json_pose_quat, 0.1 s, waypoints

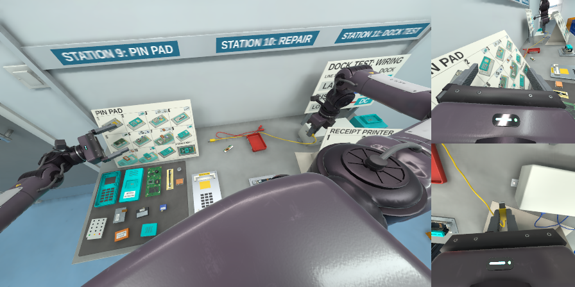R 250 -668 133, -6 1 -100, -14 -99 0, 14. L 621 122 212, 9 -99 -7, -96 -7 -28, 110. Base. Camera 116 -39 690, 48 -29 -83, -51 -86 0
{"right": {"position": [0.250, -0.668, 0.133], "rotation": [0.004, -0.997, 0.070, 0.028], "gripper": 0.014}, "left": {"position": [0.621, 0.122, 0.212], "rotation": [0.382, 0.464, -0.566, 0.564], "gripper": 0.110}, "base": [0.000, 0.000, 0.000]}

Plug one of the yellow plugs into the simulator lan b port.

{"right": {"position": [0.196, -0.722, 0.112], "rotation": [0.005, -0.988, 0.153, 0.027], "gripper": 0.000}, "left": {"position": [0.621, 0.123, 0.212], "rotation": [0.382, 0.463, -0.566, 0.565]}, "base": [0.000, 0.001, 0.000]}
